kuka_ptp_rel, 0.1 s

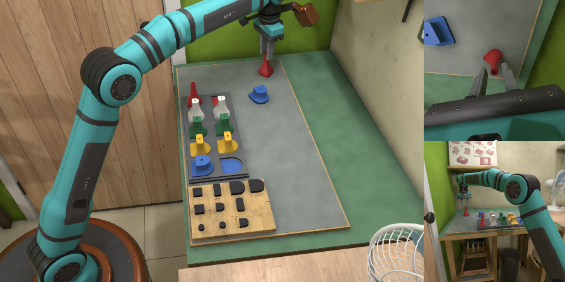R joints -35 27 62 0 90 14, 768 492 92, 0 0 -100, -35 94 0, 29. Base. Camera 520 -623 823, 3 70 -71, 100 -8 -4

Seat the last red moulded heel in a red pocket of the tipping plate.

GRIP(0.4)
